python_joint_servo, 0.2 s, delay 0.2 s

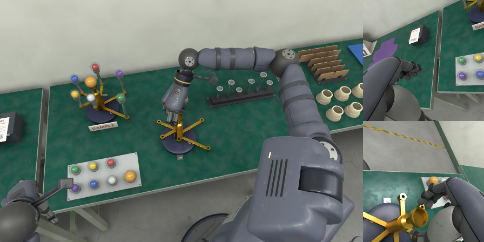R joints 97 41 -95 90 128 -72 -66, 503 -113 183, 0 0 -100, -32 95 0, 44, tips 15 17 125, 24 75 126, 6 76 126, -10 40 66, -22 39 59. L joints 61 73 -25 115 76 -97 31, 473 382 311, 0 0 -100, -100 0 0, 96, tips 15 12 123, 21 -106 124, 4 -106 125, -13 -107 122, -28 -104 102. Torso joints 650. Base. Camera 98 242 1008, 39 -36 -85, -67 -74 1
right.servo_j([1.688, 0.715, -1.658, 1.567, 2.241, -1.260, -1.150])
right.gripper.move(0.044)
right.move_thumb(0.015, 0.017, 0.125)
right.move_index(0.024, 0.075, 0.126)
right.move_middle(0.006, 0.076, 0.126)
right.move_ring(-0.010, 0.040, 0.066)
right.move_little(-0.022, 0.039, 0.059)
left.servo_j([1.066, 1.280, -0.429, 2.006, 1.332, -1.688, 0.542])
left.gripper.move(0.096)
left.move_thumb(0.015, 0.012, 0.123)
left.move_index(0.021, -0.106, 0.124)
left.move_middle(0.004, -0.106, 0.125)
left.move_ring(-0.013, -0.107, 0.122)
left.move_little(-0.028, -0.104, 0.102)
torso.move(0.650)
base.move(0.000, 0.000, 0.000)

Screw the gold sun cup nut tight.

right.servo_j([1.686, 0.710, -1.657, 1.560, 2.242, -1.270, -1.157])
right.gripper.move(0.026)
right.move_thumb(0.015, 0.025, 0.125)
right.move_index(0.024, 0.063, 0.126)
right.move_middle(0.006, 0.066, 0.126)
right.move_little(-0.021, 0.039, 0.059)
